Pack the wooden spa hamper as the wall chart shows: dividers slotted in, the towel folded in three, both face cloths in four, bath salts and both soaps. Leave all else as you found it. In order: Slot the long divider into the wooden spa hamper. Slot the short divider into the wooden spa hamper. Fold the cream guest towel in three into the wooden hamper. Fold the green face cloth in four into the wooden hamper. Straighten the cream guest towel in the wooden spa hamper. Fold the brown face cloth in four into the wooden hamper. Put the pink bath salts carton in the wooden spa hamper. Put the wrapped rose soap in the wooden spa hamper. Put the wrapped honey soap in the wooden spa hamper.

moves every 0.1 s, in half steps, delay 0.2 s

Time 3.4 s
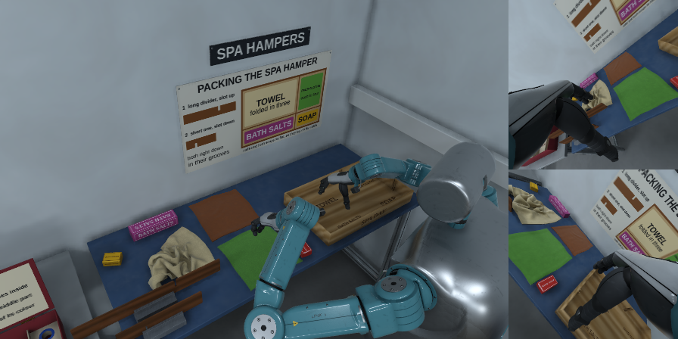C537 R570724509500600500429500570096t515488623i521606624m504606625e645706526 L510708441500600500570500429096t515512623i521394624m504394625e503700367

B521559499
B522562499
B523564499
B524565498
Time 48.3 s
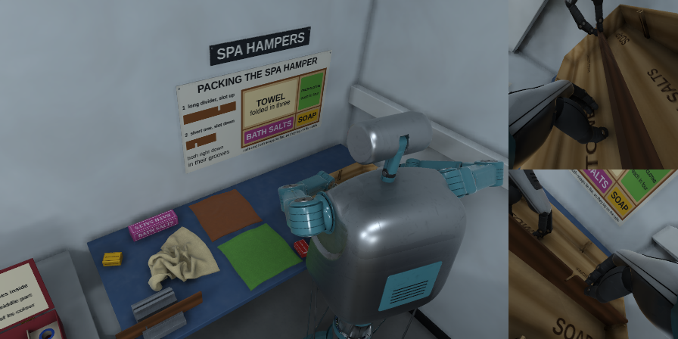C537 R647773591494599512450487585000t514540624i521553625m504554626e712699521 L595790579501600502440502420040t515481625i521426626m504425625e536720506

Lt502494500
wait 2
R500500502t505520491i498487494m501493496
R500498500t501506498i499496499m500498499
R500496500t500499500i500501500m500501500
Rt500499500i501501500m500501500
Rt500499500i501502500m500502500 Lt502495499
Rt500499500i500502500m500503500
Rt501494500i500506500m500506500
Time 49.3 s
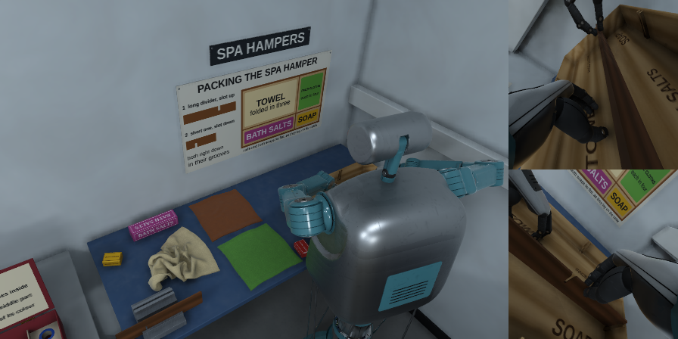C537 R647772591494599512450486585003t514538624i522555626m504556626e713699521 L595790579501600502440502420040t515480624i521426626m504425625e536720506

Rt501488500i500511500m500510500
Rt501488500i500512500m500511499
Rm500507499
Ri499504500 Lt502495500
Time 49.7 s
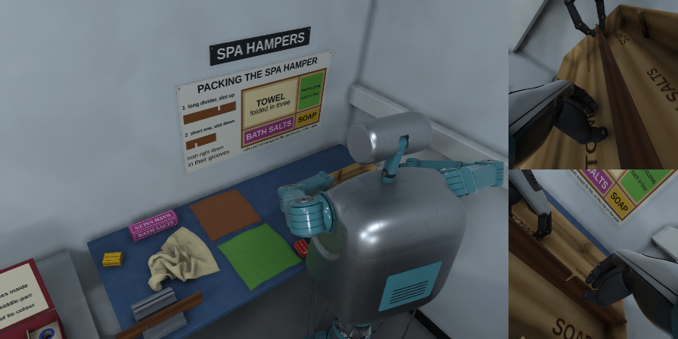C537 R647772591494599512450487585023t515528625i522565626m504566626e713699521 L595790579501600502440502420040t515480624i521426626m504425625e536720506

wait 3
Lt502496501
R500504502
L500514498t501495500i500504500m500503500
L498506498t500494500i500505500m500505500
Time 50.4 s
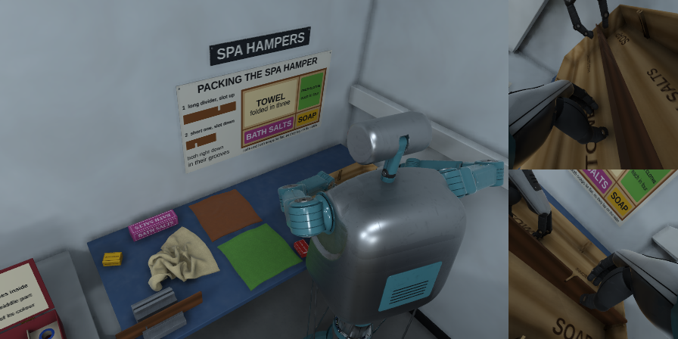C537 R647773591494599512450487585030t515524624i521569626m504569625e713699521 L595790579501600502440502420040t515481625i521426626m504425625e536720506

R500500502 L498490498i500505500
R500488500 L500460500t500494500i500506500m500505500
R500474500 L500432500t500495500i500506500m500505500
R500462500 L497422493502502498500t500495500i500506500m500505500
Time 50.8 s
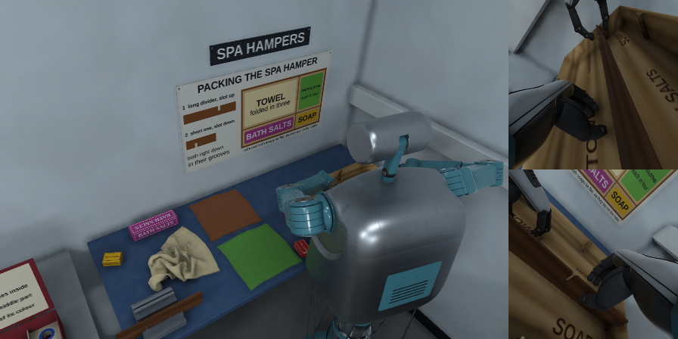C537 R647772591494599512450487585030t515524624i521569626m504569625e713699521 L595787578501600502441503420029t515475625i521432626m504431625e533720507

R500458500 L490424482500506500500t500495500i500506500m500505500
R500468500 L480432467498510500500t500495500i500506500m500505500
R500480500 L472442454498512500500t500495500i500506500m500505500e430474494
R500490500 L466450443498516502500t500495500i500506500m500505500
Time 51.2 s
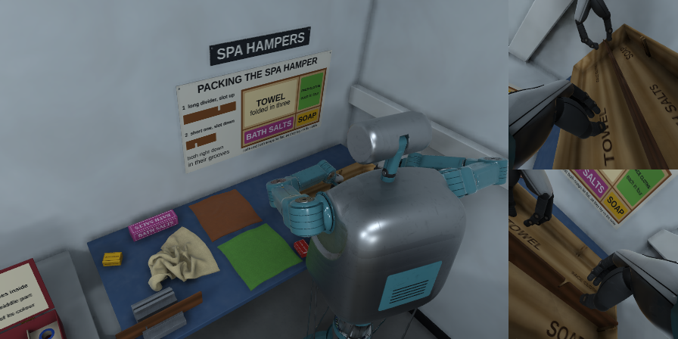C537 R647765591494599512450487585030t515524624i521569626m504569625e714696520 L593773576502600503438504421017t515470625i521439626m504436625e525716508

L464454438498518502500t500495500i500506500m500505500
L463464436498518500500t500495500i500506500m500505500
L463478436498518500500t500495500m500505500
L463492434498516502500t500494500i500503499m500505500
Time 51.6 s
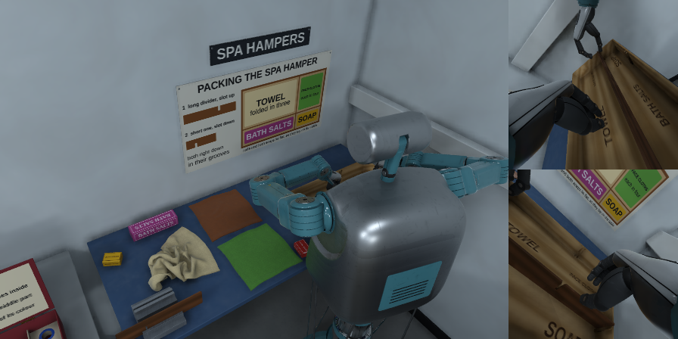C537 R647763591494599512450487585030t515524624i521569626m504569625e715695520 L585761562502600503429503430003t516463625i521447626m504443625e506710504

L461502432498516502500t500498499i500503499m500501500
L461508432498516502500t500490496i499507497m500503498
L465510436498516500500
L471512449498512500500t500496499i500503499m500501500
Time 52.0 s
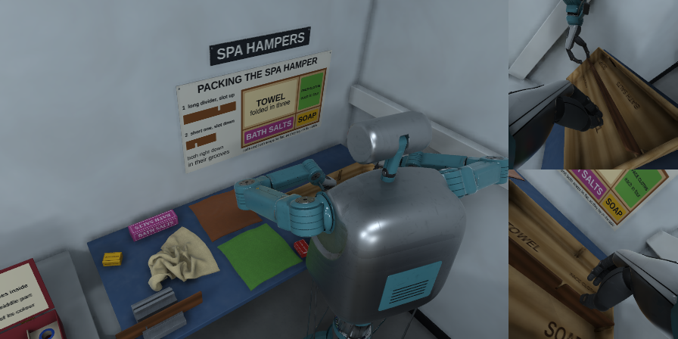C537 R647763591494599512450487585030t515524624i521569626m504569625e715695520 L576760548501600502421502439000t515459624i521449626m504448625e494710496

L479514465498508502500m500499501
L489512480498506502500
L497510493
L498508498498500500500t502487495i499511495m500504498
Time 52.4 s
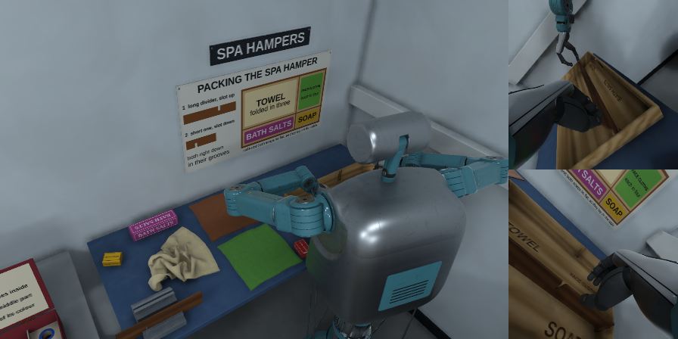C537 R647763591494599512450487585030t515524624i521569626m504569625e715695520 L572762540501600502417502444000t514457624i521448626m504448625e488710491

Lt503478490i498517492m500507496
Lt504475487i498518491m500508496
Lt504480490i498515493m501506497
Lt503489495i501509496m501503499
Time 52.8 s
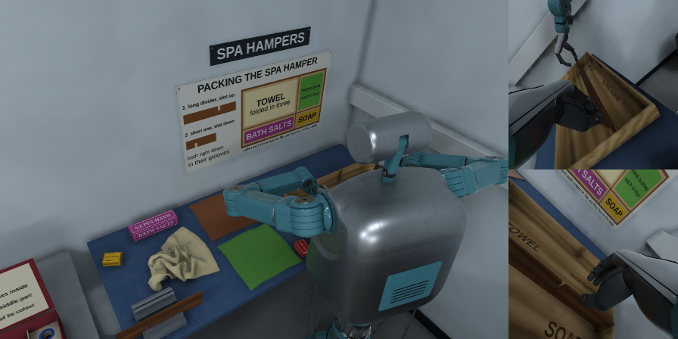C537 R647763591494599512450487585030t515524624i521569626m504569625e714695520 L572763539501600501417501445000t512454622i520450625m503449624e488710490

L500506502t503498498i502504498m501500500
Lt501503500i501500500m499498501
R502500502
Lt502492496i499507497m500503498
Lt503482491i498514493m501507496
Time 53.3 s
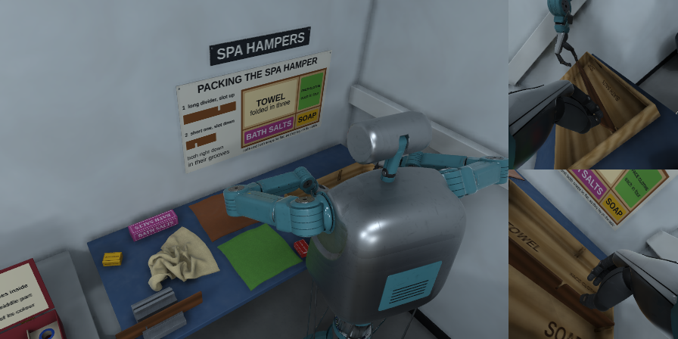C537 R647763591494599512450487585030t515524624i521569626m504569625e714695520 L572763540501600501417502445000t513456622i523449625m504448625e488710491

Lt504479489i498516492m501508496
Lt503484492i497510495m500506497
L500502502t501495498i499502500m500503499
L500504502t502502501i502497502m500501500
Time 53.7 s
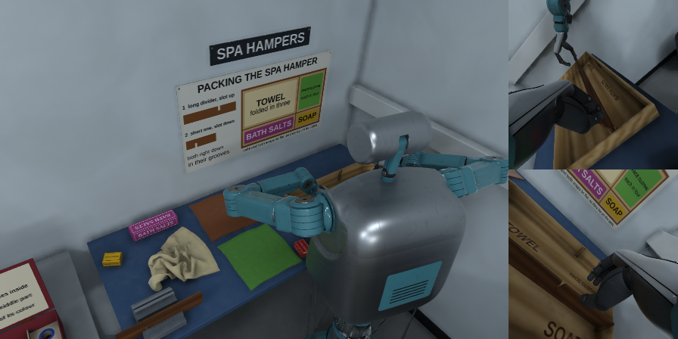C537 R647763591494599512450487585030t515524624i521569626m504569625e714695520 L572764540501600501417501444000t512451619i520455623m504448624e488711490

L500506500t500508502i499493503m500499501
L500510500t500508502i500495502
L498514500t500507502
L496518499t501497498i500504498m501503498
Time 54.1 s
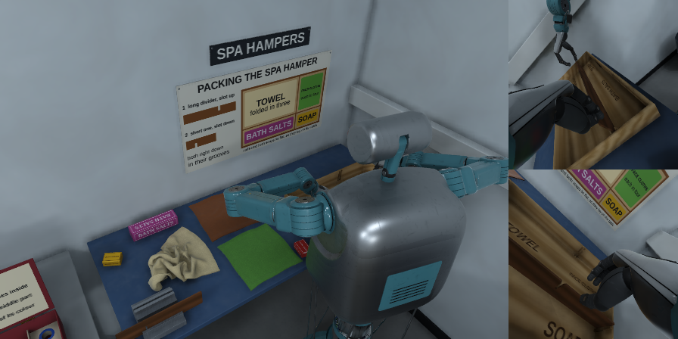C537 R647763591494599512450487585030t515524624i521569626m504569625e714695520 L572764540501600501417502444000t513452619i523452625m503447625e488711490

L496522499t502487494i499513494m501507496
L496524499t502484492i497515493m501508496
R500502502 L498526500i497508496
L498526500t502489495i497508495m501508496e502504500
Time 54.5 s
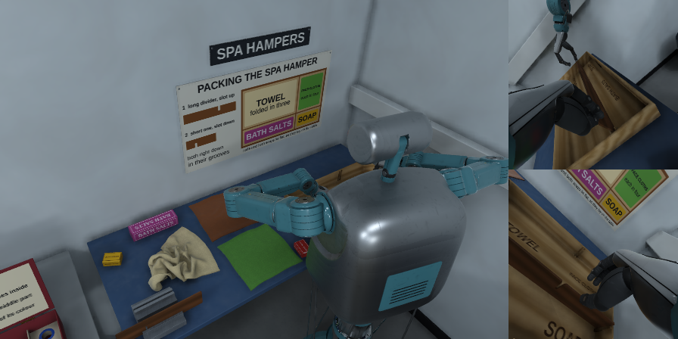C537 R647763591494599512450487585030t515524624i521569626m504569625e714695520 L572764540501600502417502444000t514449617i524456623m503447625e488712490

L496528501t503490496i500511494
L498528502t502493498i497506497
L498528500t502496500i498508496
L496530501t503497501i499510495
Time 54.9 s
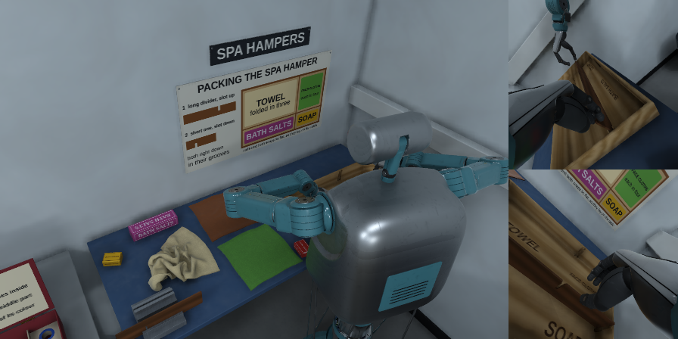C537 R647763591494599512450487585030t515524624i521569626m504569625e714695520 L572766539502600502417503445000t513440612i520456622m503450623e488712490

L496532501t502499502i497508496
L496534501i500510495
L494538501
L493542503t505499503i500511494
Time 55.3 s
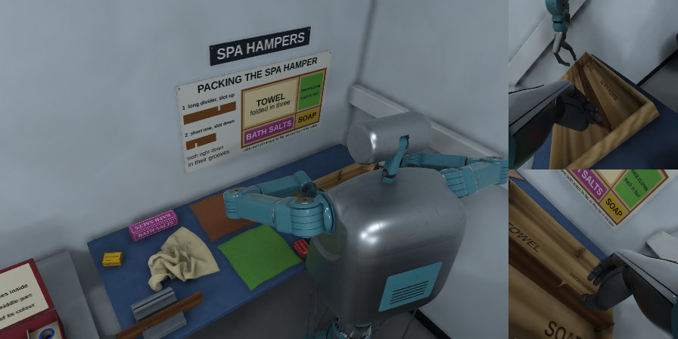C537 R647763591494599512450487585030t515524624i521569626m504569625e714695520 L572767539503600503417504445000t512437611i519456622m503450623e488712489

L499502504500500500500
hold
hold
L500506500t505499501m502506497
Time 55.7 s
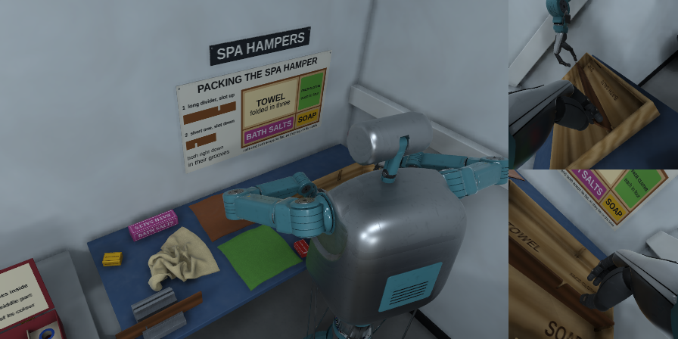C537 R647763591494599512450487585030t515524624i521569626m504569625e714695520 L572766540504600505416506445000t513437613i520457622m503450624e487712489

hold
hold
R488500498500494500500t500498500i500503500m500502500 L500500500498500502500t504500501i499510495m501506497
R473496494498486498500t500495500i500505500m500505500 L500490500498498502500t503510506i500501499m500500499
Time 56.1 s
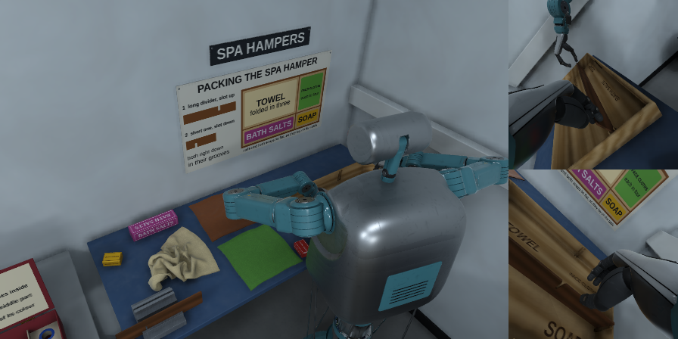C537 R647763591494599512450487585030t515524624i521569626m504569625e714695520 L572766540504600504417506445000t514436613i521456622m504449624e488712489

R447492488497472495500 L502476500498492500500t501527510i501489503m500492501
R428490484497462495500 L502468500500482500500t500533511i501479504m500483502
R416488480495456495500 L504476503502462500500t500533511i500478503m501483502
R412486479495454493500 L505488505502444498500m501487502
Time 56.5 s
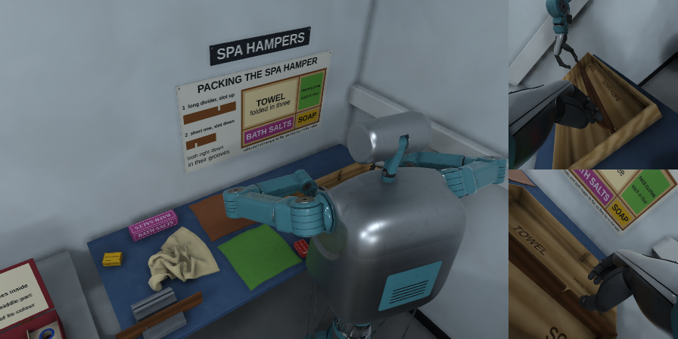C537 R639762589495599510437489577038t515520624i521574626m504574625e711697524 L572763540503600503419505442000t513438613i521454623m503447624e488711489

R410488479495454493500 L509496507503430496500m501491501
R410494477495456495500 L509500507502424498500t503516503i500493501
R411502475495460495500 L509502505504424499500t502509501i500497500
R415512476497464495500e438516542 L507502505504424499500e565544515
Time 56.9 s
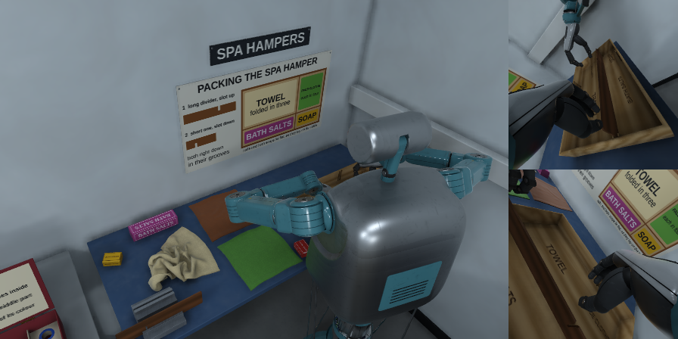C537 R620759585497600504415495553039t515520624i521574626m504574625e701701534 L573760541503600506451506413021t513468624i521433626m504432625e494720489

R417522474497466495500 L507502505502422498500e576538521
R423528475496470497500 L509504507502424498500e584536522
R442538480498478498500 L509504505504426501500e588532519
R461544488500486500500 L509502505502430500500e585526516
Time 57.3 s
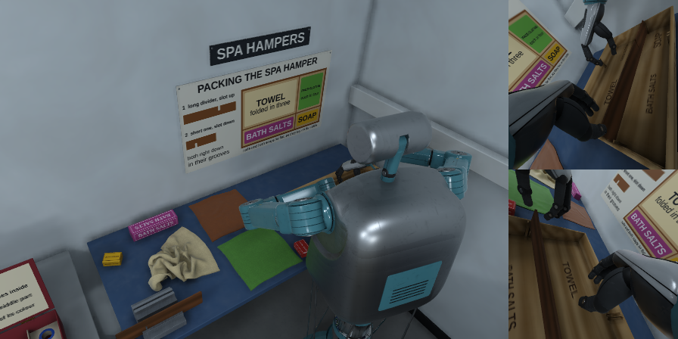C537 R602762580500600501404499528039t515520624i521574626m504574625e687705542 L575760543501600509505508400030t515475625i521431626m504431625e509729492

R481554493500494500500 L508502503502448500500
R494560497 L506502503500466500500
R500560500 L502502500500484500500
R502560500
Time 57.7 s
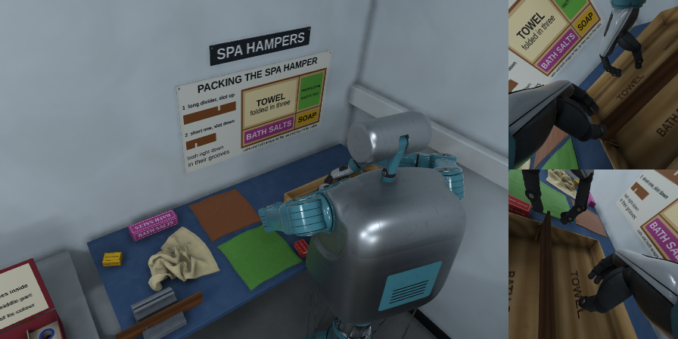C537 R595773577500600500402500520039t515520624i521574626m504574625e681711543 L576761544498599510547510412030t515476625i521431626m504431625e523733494

R502558500 L500502500500500502500
R500554500 L500500500
R500542500
R500526500
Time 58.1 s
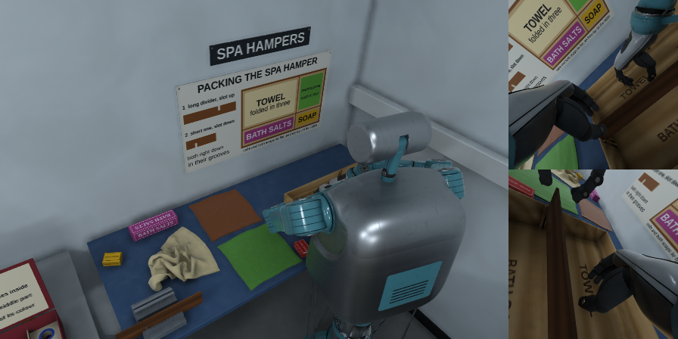C537 R595785577500600500402500520039t515520624i521574626m504574625e678716541 L576761544497599510551510415030t515476625i521431626m504431625e524733494

R500512498
hold
hold
hold
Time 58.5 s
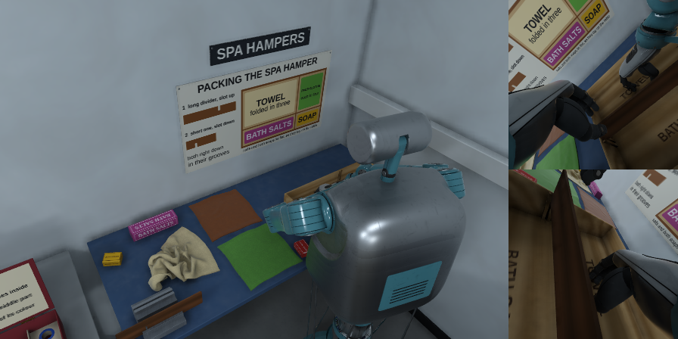C537 R595790577500600500402500520039t515520624i521574626m504574625e677718541 L576761544497599510551510415030t515476625i521431626m504431625e524733494

R500504502
R500512502
R500516500
R502520498
R502524498i500502500
